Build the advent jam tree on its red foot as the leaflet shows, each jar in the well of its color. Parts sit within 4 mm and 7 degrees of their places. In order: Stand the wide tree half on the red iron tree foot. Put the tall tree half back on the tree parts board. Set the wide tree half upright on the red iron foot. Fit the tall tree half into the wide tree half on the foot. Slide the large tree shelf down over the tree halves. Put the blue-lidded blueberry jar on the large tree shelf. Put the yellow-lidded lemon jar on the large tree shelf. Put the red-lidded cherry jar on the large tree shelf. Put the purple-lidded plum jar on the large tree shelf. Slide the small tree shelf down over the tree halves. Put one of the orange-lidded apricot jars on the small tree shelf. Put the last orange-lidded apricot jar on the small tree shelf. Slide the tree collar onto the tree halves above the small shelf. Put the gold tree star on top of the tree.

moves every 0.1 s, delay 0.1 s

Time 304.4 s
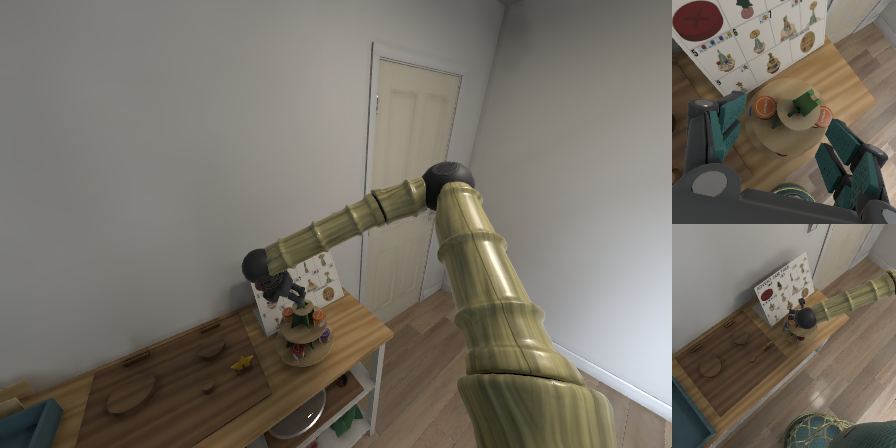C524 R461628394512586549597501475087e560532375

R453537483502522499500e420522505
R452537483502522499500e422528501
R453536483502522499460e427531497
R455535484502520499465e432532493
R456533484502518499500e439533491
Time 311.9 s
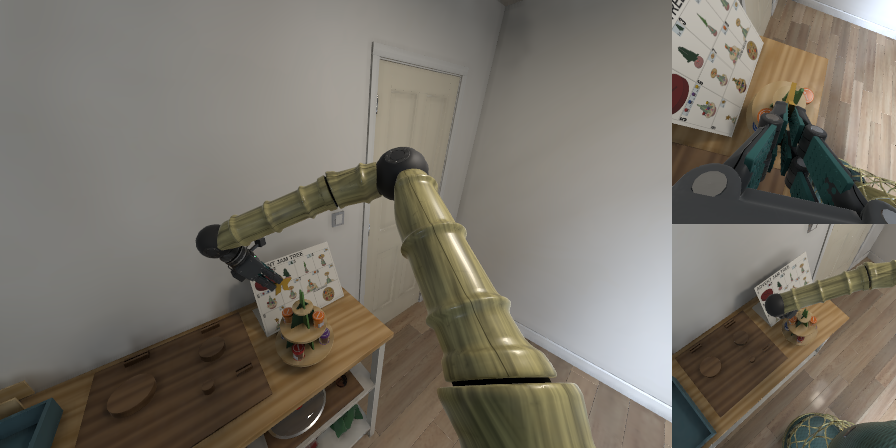C524 R451613394546582534559500420005e537523371

R526505512500500500500e525502502
R521508509e520503502
R515510506e513504502
R510510504e508505503
R506510502
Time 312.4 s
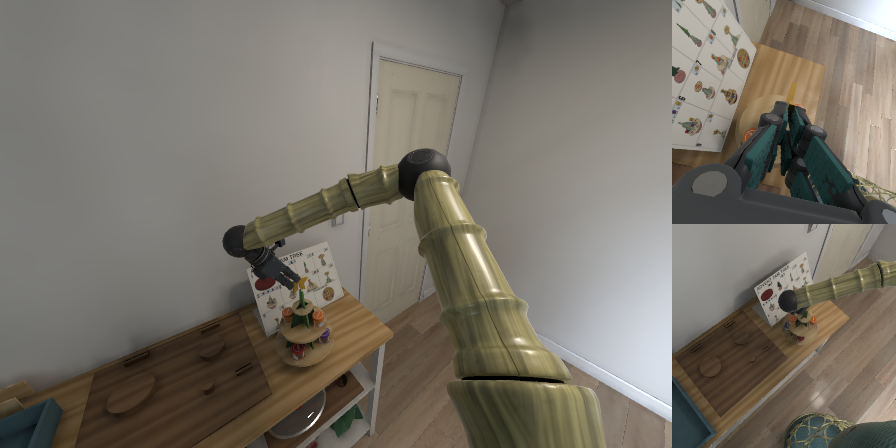C524 R465617400546582534559500420005e549524372

R503508501
R501506500
R500503499
hold
hold
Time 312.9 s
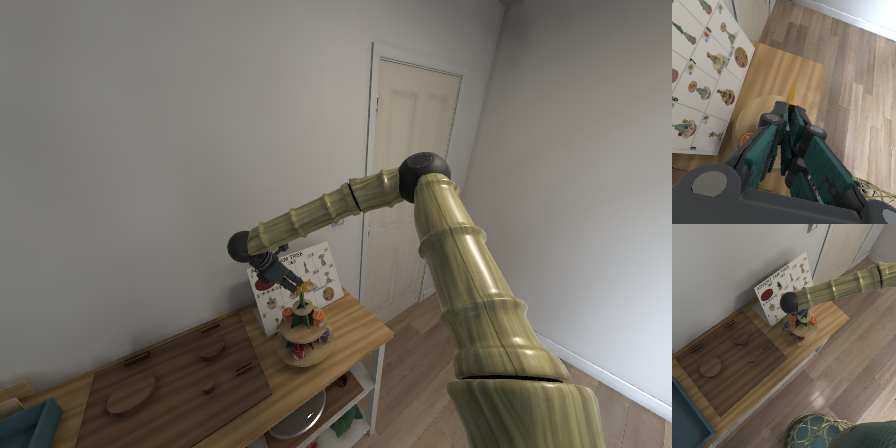C524 R466620400546582534559500420005e550526373

hold
R500500500
R499501500
R499502500
R499504500
R500505499
R500506499
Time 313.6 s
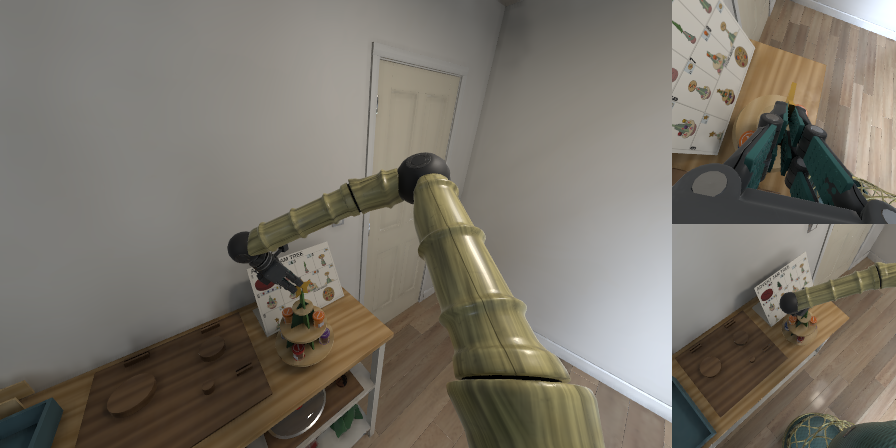C524 R466621401546582534559500419005e550526373

R500506500
R499505500
R499505500
R500506499e500507503
R500506499e501506503
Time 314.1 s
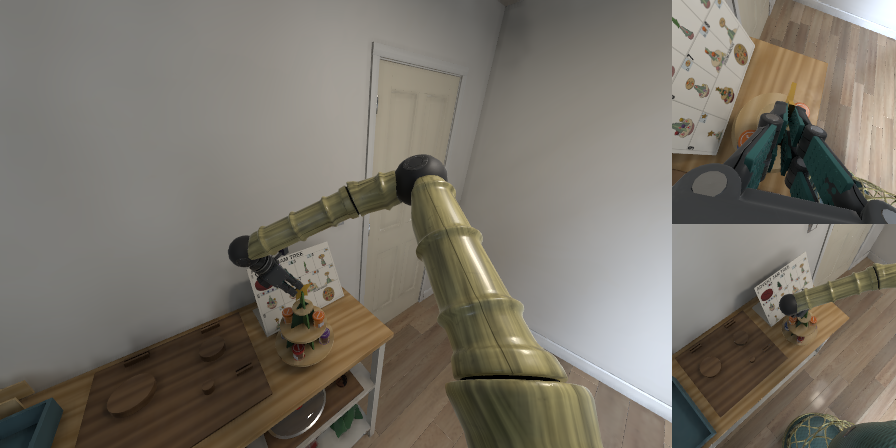C524 R466624401546582534559500420005e549527373

R500506500
R500505500
R500505499
R499504499
hold
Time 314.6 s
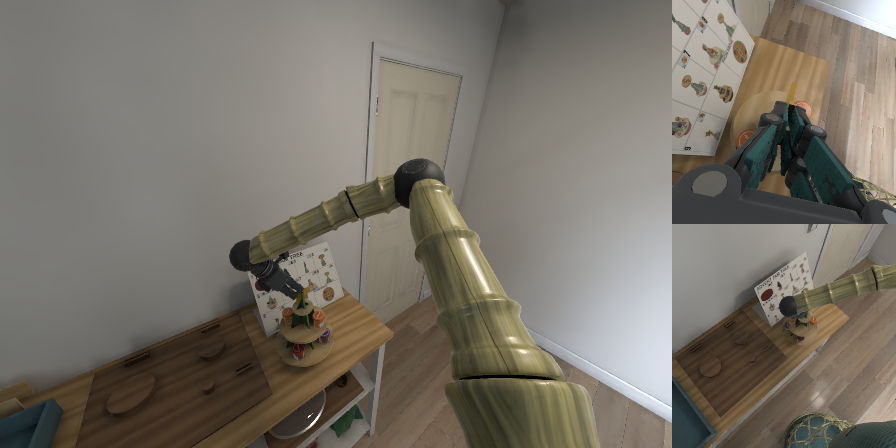C524 R466628401546582534559500420005e548530375

R500501500
hold
hold
hold
R499500500500500500518
hold
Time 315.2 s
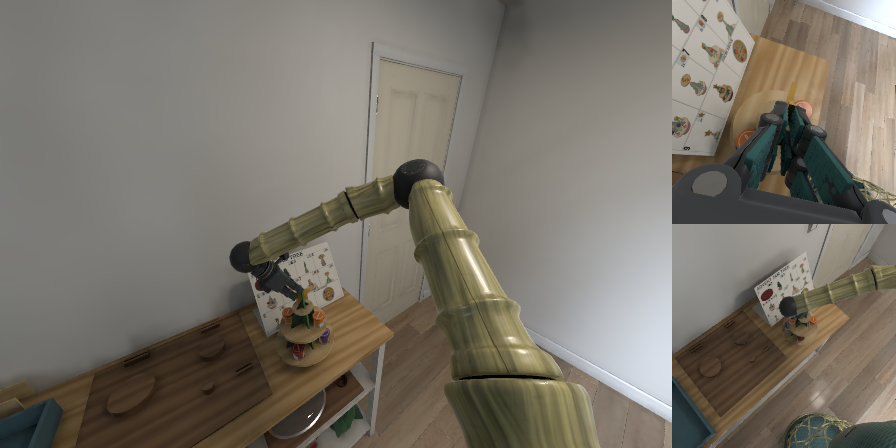C524 R466629401546582534559500420005e548530375

R500500499
hold
hold
hold
R499498500
R498495499
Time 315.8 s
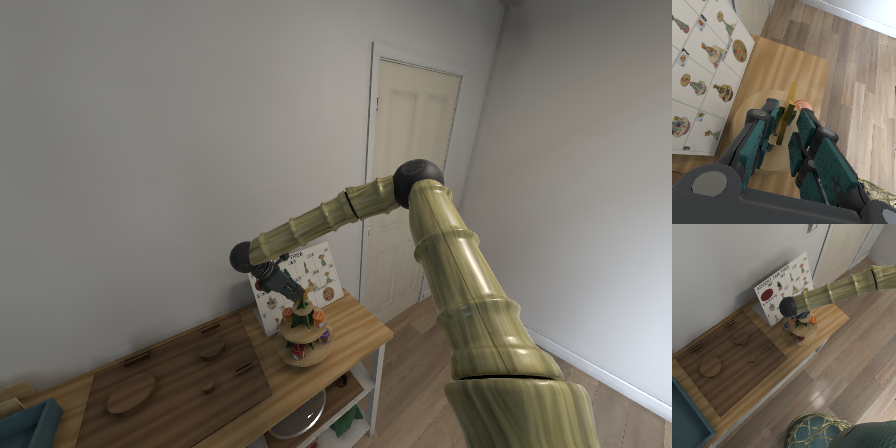C524 R466629400546582534559500420024e548530375

R497490497
R495485496
R493477495e500492496
R491470493e499489494
R489465491500500500540e497484492
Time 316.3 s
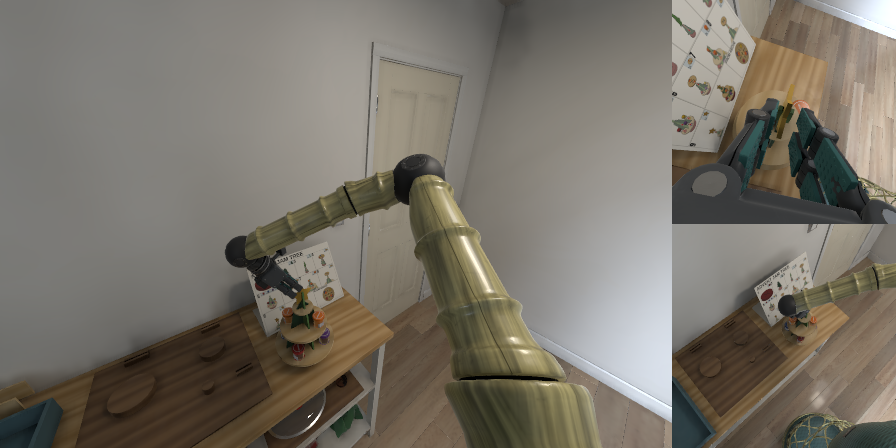C524 R464622399546582534559500420024e548527373

R487462490500500500540e494482491
R485461489500500500540e493482490
R484463488500500499523e489479488
R483464488e484469481
R484465488e484469479
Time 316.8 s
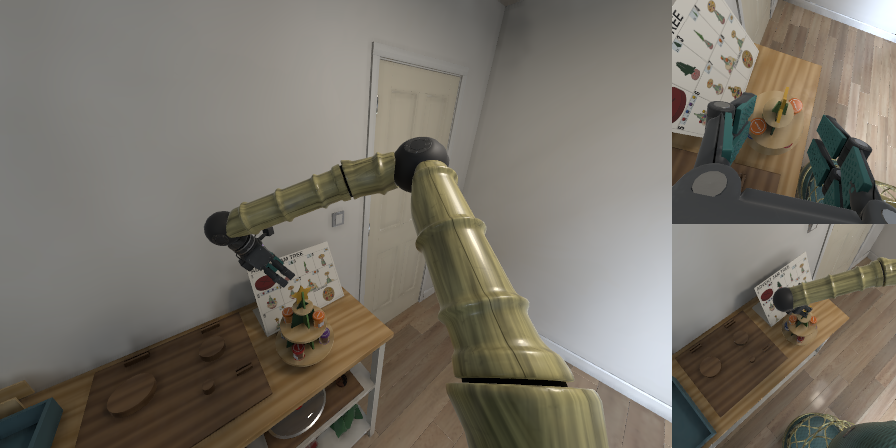C524 R457602394546582534560500420070e544517368

R487471489
R491481493
R496490498
R499497500
hold
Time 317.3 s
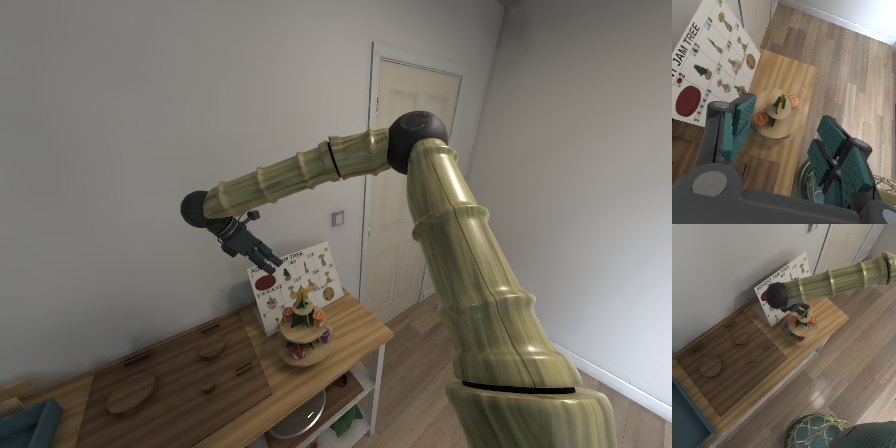C524 R451589389546582534560500420070e539507361

hold
hold
hold
hold
hold
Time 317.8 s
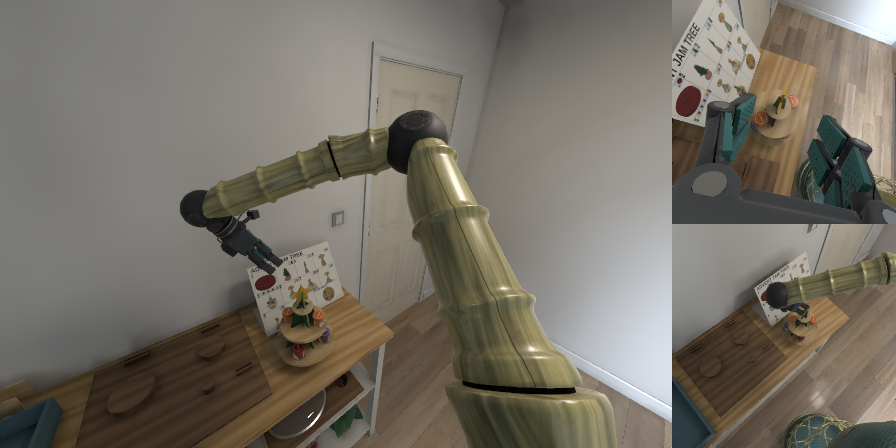C524 R451589389546582534560500420070e539507361

hold
hold
hold
hold
hold
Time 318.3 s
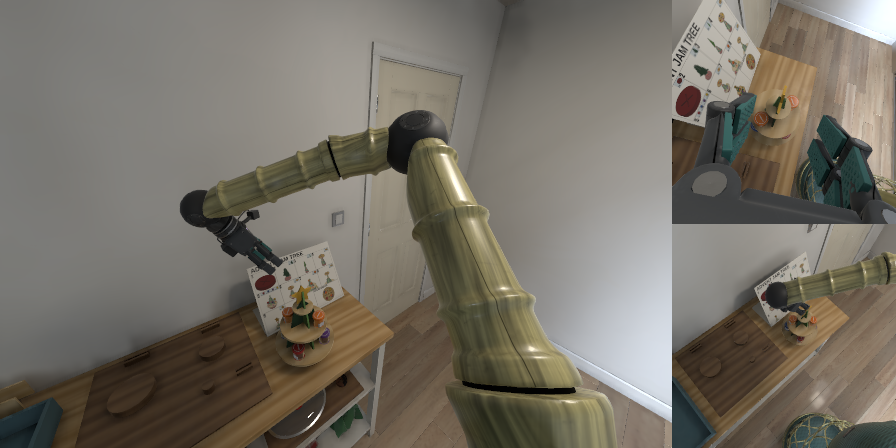C524 R451589389546582534560500420070e539507361

hold
hold
hold
hold
hold
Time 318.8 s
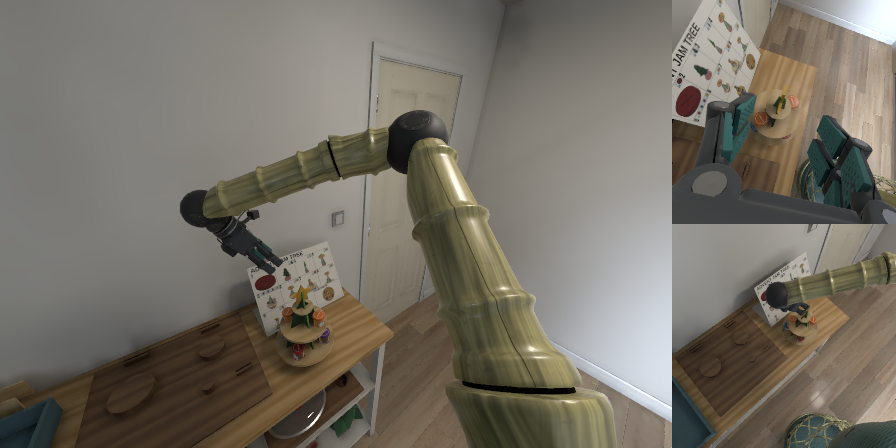C524 R451589389546582534560500420070e539507361

done
